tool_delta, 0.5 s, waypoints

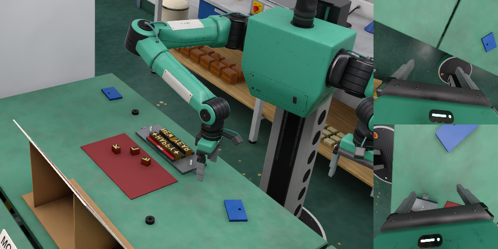R 156 985 1363, 1 100 0, -40 1 -92, 108. L 522 822 1125, 0 100 0, -78 0 62, 110. Base. Camera 1055, 5 52 85, 100 -9 0

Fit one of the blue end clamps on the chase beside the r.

R618564517499500450500 L500500500 B500500500
